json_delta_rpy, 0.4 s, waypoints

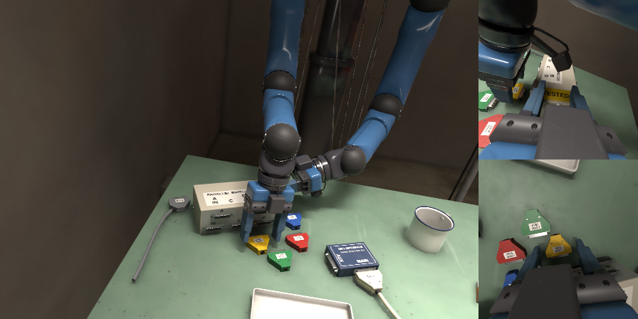R 703 -223 36, 22 -6 -97, 35 -93 14, 68. L 582 -217 92, 31 -91 -27, -95 -33 0, 50. Camera 1300 -272 584, -86 -3 -51, -9 99 10

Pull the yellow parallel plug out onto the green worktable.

{"right": {"position": {"x": 4.5, "y": -12.0, "z": 72.4}, "rotation": {"roll": 0.0, "pitch": 0.1, "yaw": 0.0}, "grip": 1.00}, "left": {"position": {"x": -11.0, "y": 32.6, "z": 35.3}, "rotation": {"roll": 1.0, "pitch": -0.1, "yaw": 0.0}, "grip": 0.95}}
